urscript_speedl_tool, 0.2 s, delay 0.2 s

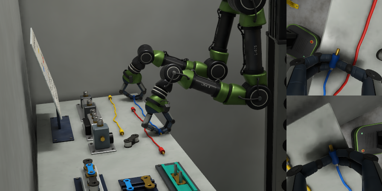R -80 649 2183, 1 100 10, 99 0 -13, 9, tips 0 -13 126, 12 12 129, -12 15 129. L 26 650 1707, 4 99 -9, -91 0 -41, 7, tips 0 12 125, 12 -13 129, -12 -13 129. Base. Camera 648, -2 28 96, 100 6 0

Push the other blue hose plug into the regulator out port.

speedl(in_tool([-0.064, -0.016, -0.093, 0.27, -0.39, 0.03]), a=5) # right
rq_move(255) # right
set_thumb([0.000, -0.010, 0.010]) # right
set_index([0.000, 0.010, 0.005]) # right
set_middle([0.000, 0.010, 0.005]) # right
speedl(in_tool([0.041, 0.047, -0.094, -0.04, -0.36, -0.25]), a=5) # left
rq_move(255) # left
set_thumb([0.000, 0.016, 0.019]) # left
set_index([0.000, -0.007, 0.007]) # left
set_middle([0.000, -0.007, 0.009]) # left
set_base([0.000, 0.000, 0.00])
